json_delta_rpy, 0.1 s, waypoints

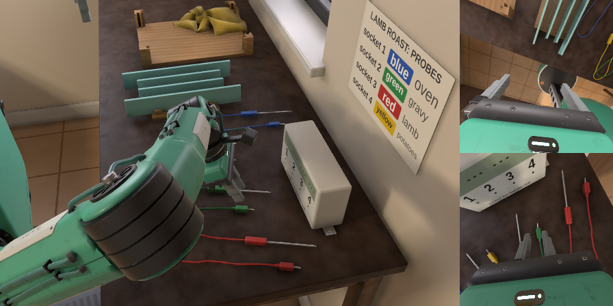R 567 -142 62, 38 -19 -91, -45 -89 0, 24. L 372 383 287, 0 0 -100, 0 -100 0, 110. Camera 311 -709 748, 28 68 -68, 92 -39 0

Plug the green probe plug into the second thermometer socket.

{"right": {"position": {"x": -0.4, "y": -5.9, "z": -28.0}}, "left": {"position": {"x": 0.3, "y": -0.2, "z": 0.0}, "rotation": {"roll": 0.0, "pitch": 0.0, "yaw": 0.2}}}
